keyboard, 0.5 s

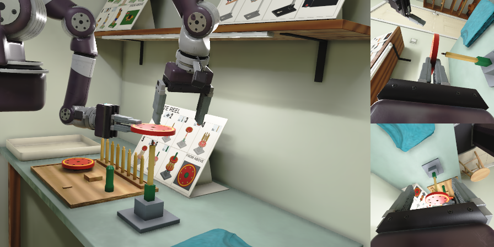R -6 122 801, -14 94 31, -92 -1 -39, 94. L -128 184 989, 91 2 -41, -3 100 -2, 12. Base. Camera 1225, 1 17 99, 100 -7 0

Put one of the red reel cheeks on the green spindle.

L> d2 f9 s8 e4 l1 x12
